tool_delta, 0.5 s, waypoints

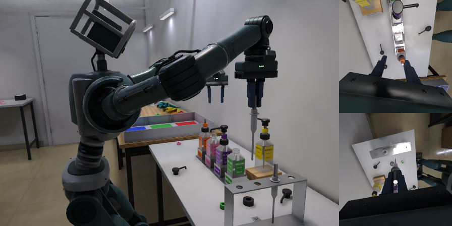R 244 134 718, -1 100 0, -96 -1 -28, 11. L 217 201 1190, 1 100 1, -100 1 10, 48. Base. Camera 524, -1 21 98, 100 4 0

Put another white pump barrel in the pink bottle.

R366477458500500500489 L367526517500500382500 B500500500
